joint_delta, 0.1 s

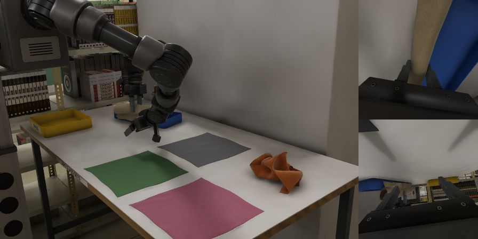R joints 55 45 -106 99 -11 12 36, 405 -111 60, 1 84 -55, -100 -4 -8, 101. L joints 80 12 -114 74 -62 4 79, 535 125 74, -9 -7 -99, 96 26 -10, 35. Torso joints 857. Base. Camera -282 -1322 514, 57 77 -29, 80 -60 -4

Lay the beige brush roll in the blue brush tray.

R498499500497501502498500 L502480479429510551461490 T502
